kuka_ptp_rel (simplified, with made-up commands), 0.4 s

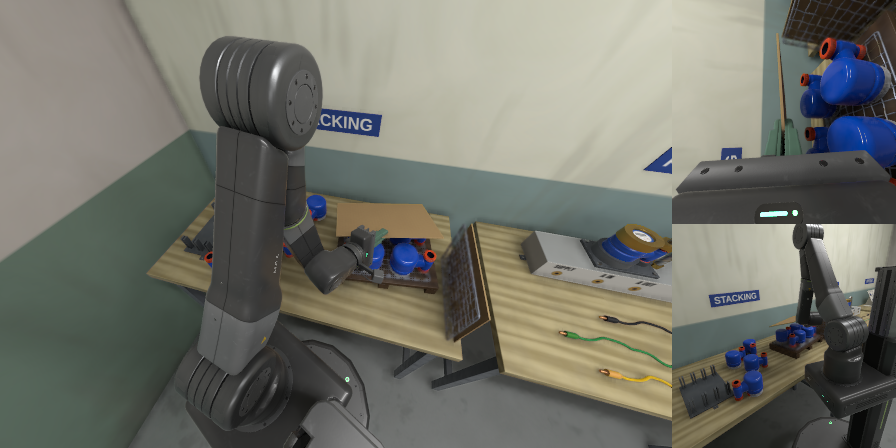R joints 79 40 127 21 -66 -107, 12 -469 239, -15 -97 -21, -17 24 -96, 3. Torso joints 443. Base. Head -53 49. Camera -124 -64 751, 39 -52 -76, -80 -60 0

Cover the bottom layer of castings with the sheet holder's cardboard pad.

PTP_REL {A1 1.09, A2 5.94, A3 -1.76, A4 2.72, A5 -5.57, A6 3.14}
GRIP(0.4)
